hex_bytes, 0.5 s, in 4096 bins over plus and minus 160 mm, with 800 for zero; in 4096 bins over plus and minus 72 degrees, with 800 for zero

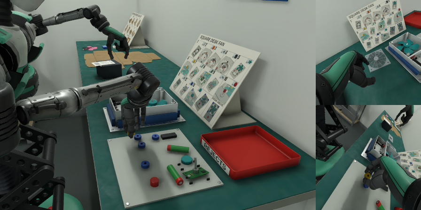R -78 379 638, 0 100 -1, -31 1 95, 16, tips 15 31 124, 21 60 125, 4 63 125, -12 56 121, -28 58 110. L -171 263 1100, 6 96 -29, -98 0 -21, 29, tips 15 -16 125, 15 -77 125, 6 -44 74, -10 -40 66, -21 -39 60. Base. Camera 433, 1 42 91, 100 -2 0

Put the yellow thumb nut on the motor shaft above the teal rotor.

4AAD6D5B28017FF9BAFE97FB8367F97F77EF8017FD7E87FC8008008007FF7F4800800800800800800800B12800800800800800800800800800800800800800800800800800800
